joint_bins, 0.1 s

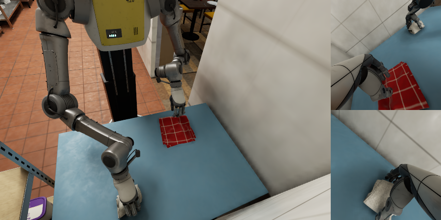R joints 27 22 -39 77 7 -58 48, 692 -200 874, -1 1 -100, 100 -4 -1, 99, tips 9 -7 133, 25 109 135, 6 109 135, -12 110 131. L joints -2 30 -45 133 -7 -82 45, 418 160 972, 0 0 -100, -99 14 0, 28, tips 15 -28 134, 25 -73 136, 7 -73 135, -11 -73 132. Torso joints 931. Base. Camera 872 -219 1642, -54 38 -75, 48 87 10

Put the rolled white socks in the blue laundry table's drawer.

128 127 128 125 126 131 129 244 128 128 128 128 128 128 128 128 128 128 128 128 128 128 128 128 128 128 128 71 128 128 128 128 128 128 128 128 128 128 128 128 128 128 128 128
